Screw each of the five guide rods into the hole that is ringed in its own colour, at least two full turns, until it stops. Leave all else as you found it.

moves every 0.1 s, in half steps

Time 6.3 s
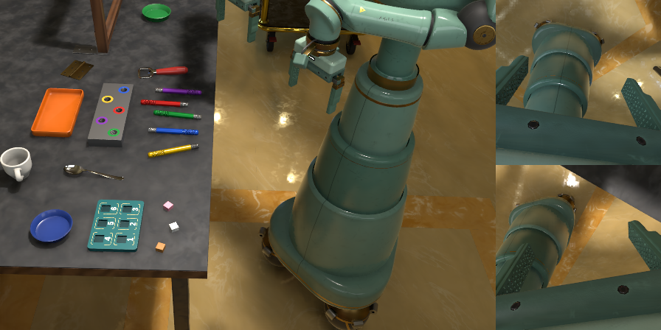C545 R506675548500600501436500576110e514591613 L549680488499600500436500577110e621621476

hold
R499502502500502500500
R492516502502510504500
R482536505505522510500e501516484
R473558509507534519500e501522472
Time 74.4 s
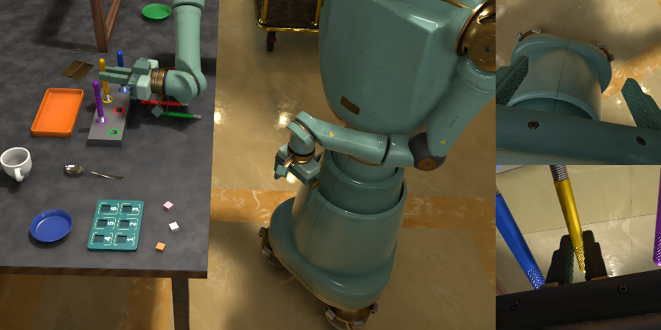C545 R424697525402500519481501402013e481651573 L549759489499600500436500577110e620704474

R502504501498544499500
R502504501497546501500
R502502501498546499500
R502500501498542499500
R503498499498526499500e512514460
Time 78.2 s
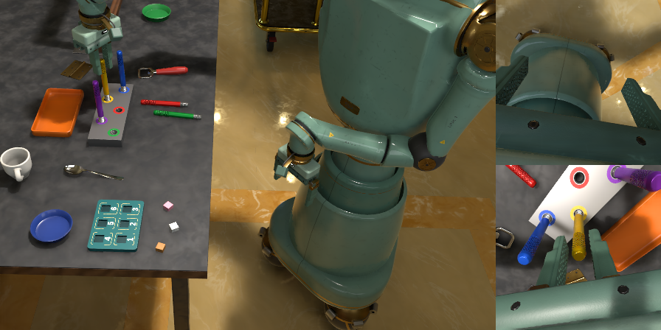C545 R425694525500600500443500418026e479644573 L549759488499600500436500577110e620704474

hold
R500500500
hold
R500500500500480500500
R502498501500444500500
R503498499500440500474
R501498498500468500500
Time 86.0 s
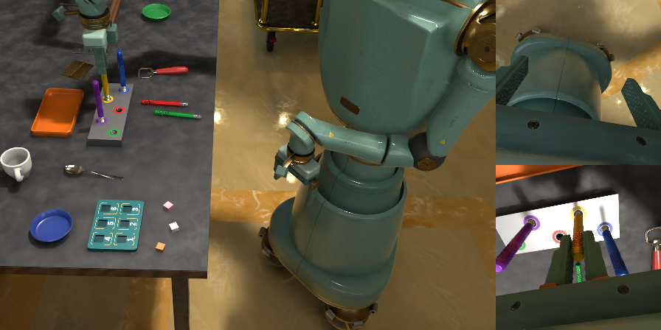C545 R425695525500600500507500600013e478638574 L549760488499600500436500577110e620704474

R502500501500618500500
R502500501500618500500
R502500501500612500511
R502500501500570500500
R500498500500524500500
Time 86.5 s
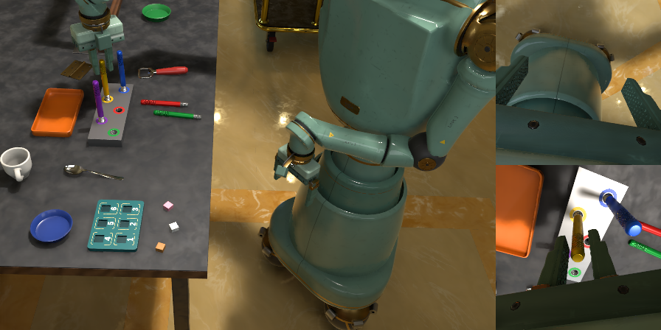C545 R425695525500600500586500551024e478636575 L549760488499600500436500577110e620704474

hold
R501498498500492500500
R501498498500450500500e502496501
R502500501500406500500
R502498501500384500500
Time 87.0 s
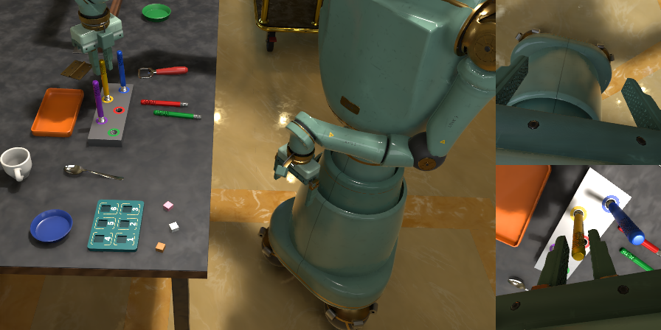C545 R425695525500600500564500577024e478636574 L549759488499600500436500577110e620704474

R502500501500380500500
R500500500500380500500
R500500500502382501500
R500500500502382501500
R502498501500380500500
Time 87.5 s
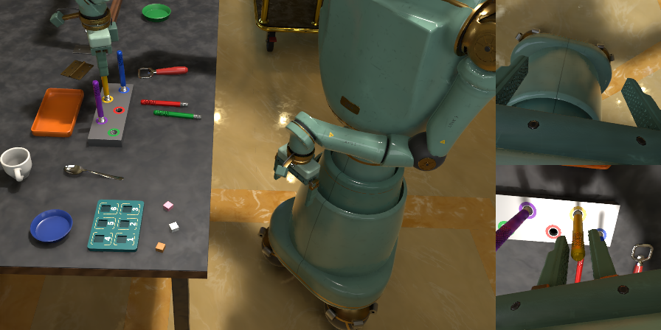C545 R425695525500600501459499591024e478639574 L549759488499600500436500577110e620704474

R502498501500382500500
R500498500500380500500
R500500500500380500500
R502500501502382501500
R502500501502380501500
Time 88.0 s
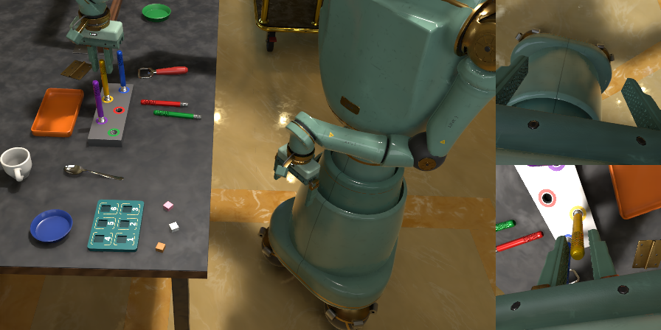C545 R425695525500600500400500503024e478642574 L549759488499600500436500577110e620704474

R501498498500380500500e499504497
R501498498500382500500
R500500500500382500500
R502500501500380500500
R502500501502382501500
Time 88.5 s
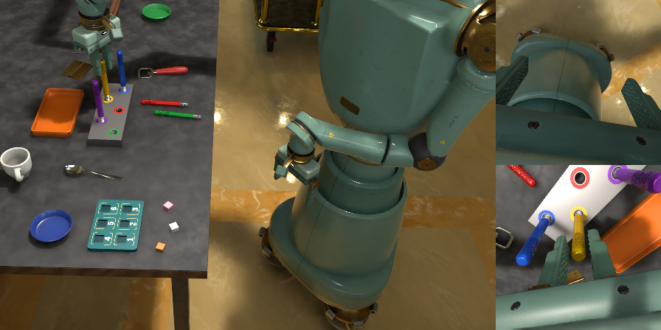C545 R425695525501600500454500411024e479644573 L549759488499600500436500577110e620704474

R500498500500382500500
R500498500500380500500
R500498500500380500500
R502500501500390500476
R502500501500432500500
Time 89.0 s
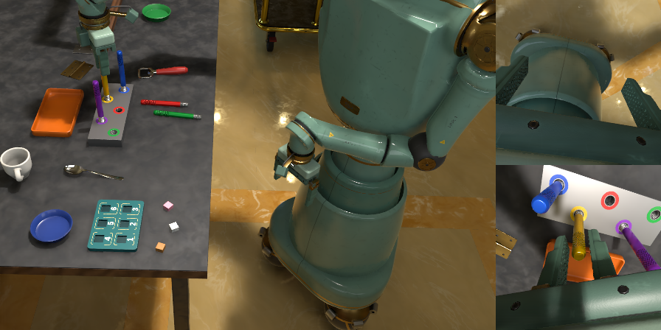C545 R425695525501600501557500418023e479647572 L549759488499600500436500577110e620704474

R500498500499474502500
R500498500
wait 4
R500496500
hold
hold
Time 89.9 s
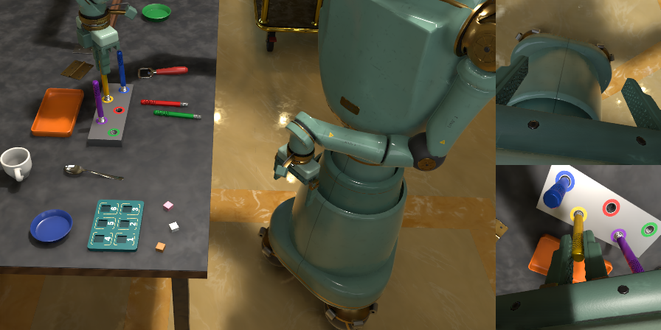C545 R425695525500600500566500425013e479647572 L549760488499600500436500577110e620704474

R500496500500548500500
R500496500500596500500
R500496500500614500500
R500496500500614500500
R500496500499614502500e497484505
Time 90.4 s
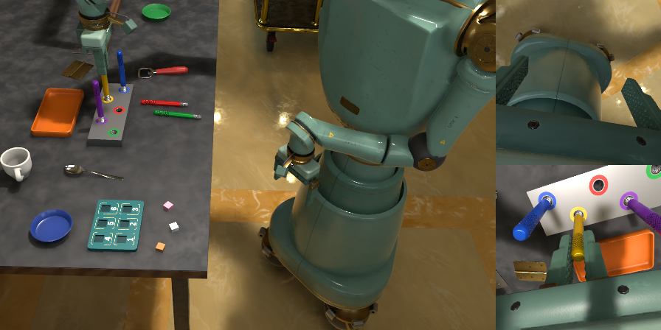C545 R425695525500600500485500401013e479646572 L549759488499600500436500577110e620704474

R500496500500614500500
R500496500500616500500
R500496500500614500500
R500496500500614500500
R499496502500614500500
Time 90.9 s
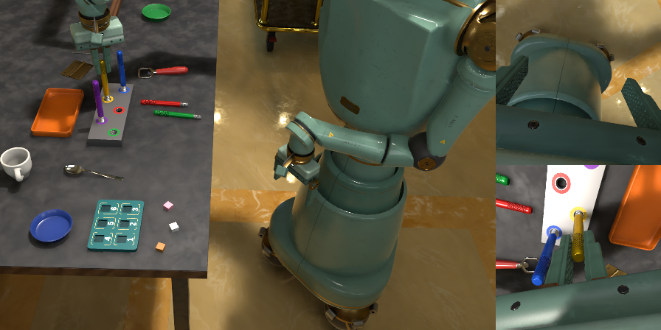C545 R425695525500600500406501466013e479643573 L549759488499600500436500577110e620704474

R499496502500614500500
R502496501500614500500
R502496501500614500500
R502496501500614500500
R502496501500614500500
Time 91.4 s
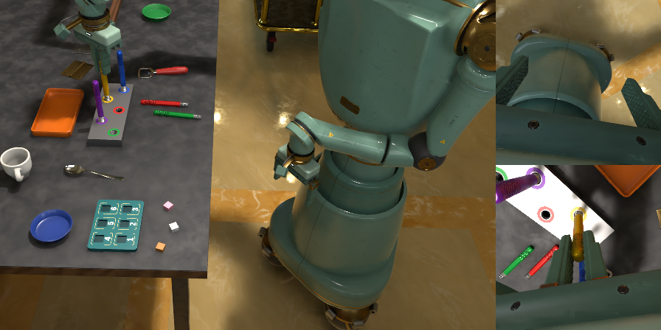C545 R425695525500600500425500566013e478641574 L549760488499600500436500577110e620704474

R502496501500614500500
R502496501500614500500e498482503
R502496501500614500500
R502496501500612500500
R502496501500612500500
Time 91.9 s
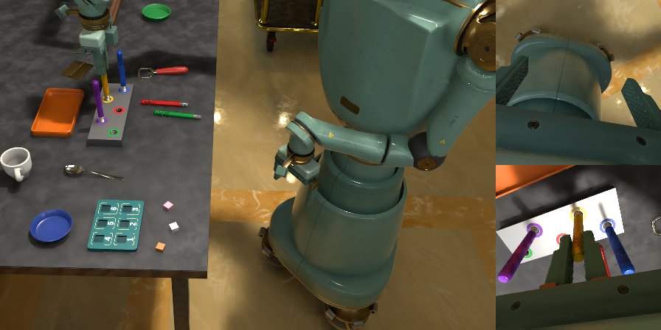C545 R425695525500600500521500598013e478637574 L549760488499600500436500577110e620704474

R502496501500614500500
R503496499500610500500
R501496498500590500500
R500496500500566500500
R500496500500536500500
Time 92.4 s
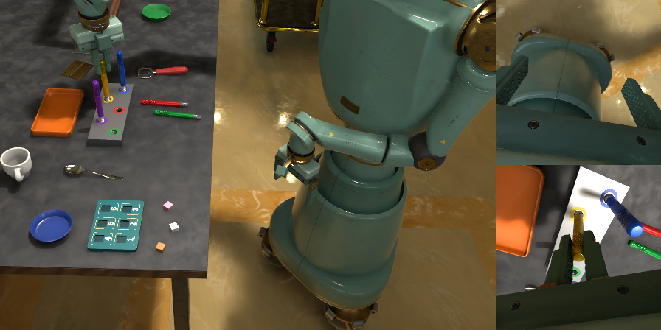C545 R425695525501600500585499552013e478636574 L549760489499600500436500577110e620704474

R501496498502514501500
hold
hold
R501496498500500500525
hold
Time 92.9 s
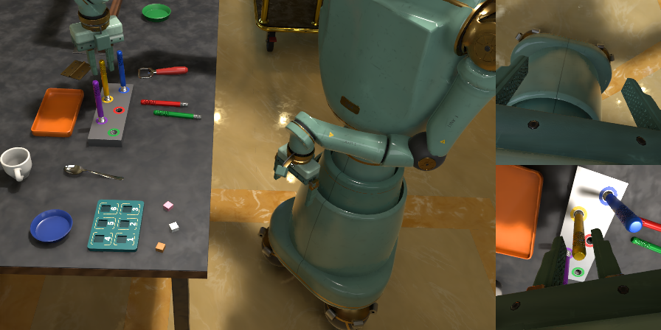C545 R425695525500600500587499550038e477635574 L549759488499600500436500577110e620704474

hold
hold
R501494503
R502462501
R506430502500496500500
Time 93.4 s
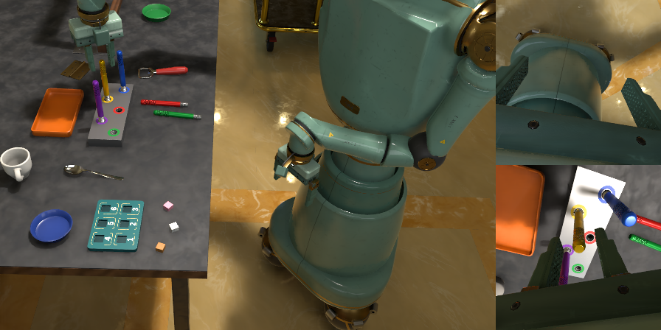C545 R425690525500600501587499550038e477634574 L549760488499600500436500577110e620704474

R530428505499482497500
R558448509499464494500
R583486511499446490500
R598524514497434486488
R596558514495430485500
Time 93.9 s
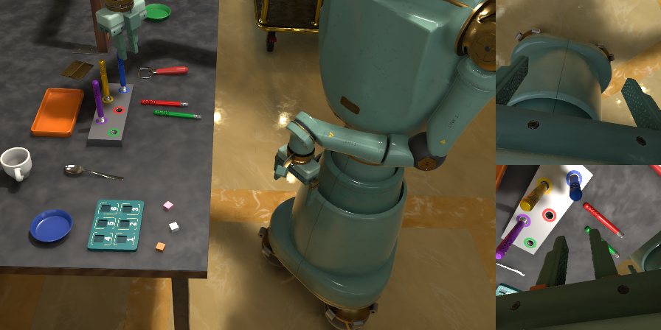C545 R444685527507600500557496582026e480631586 L549760488499600500436500577110e620704474

R581580512494428487500
R561598509493430486500
R543604507492438487500
R524586504494454491500
R511560502494472494500
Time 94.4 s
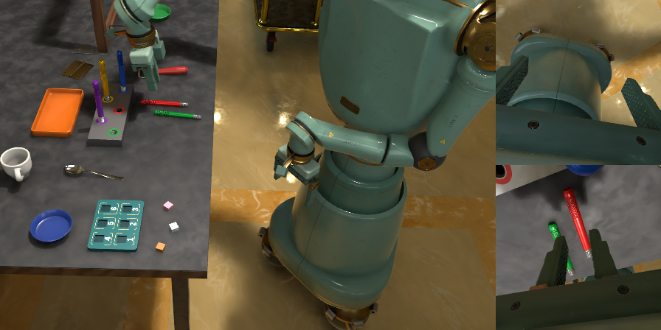C545 R456709529517599500506499600026e482642590 L549759488499600500436500577110e620704474

R504530500497486498500
hold
R503498499500500500500
hold
R500504500
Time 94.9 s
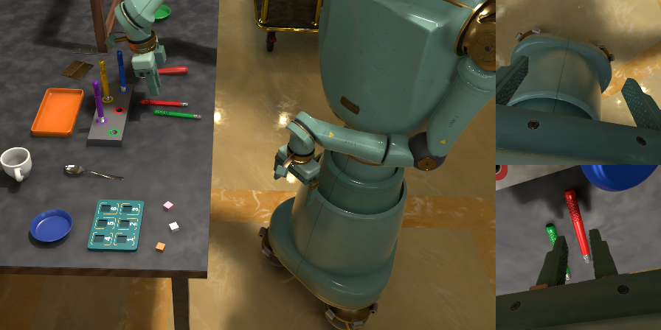C545 R457711529517598500503500600026e483644590 L549759488499600500436500577110e620704474

R500524500
R500544500
R500546500
R502538501
R502524501
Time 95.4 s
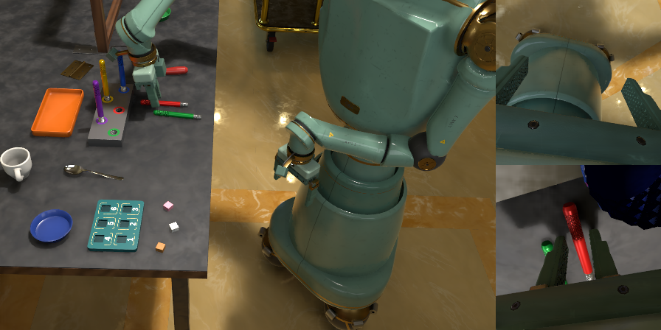C545 R457722529518598500503499600026e483648588 L549759488499600500436500577110e620704474

R502512501
R500504500
hold
hold
R500498500500500500474
hold
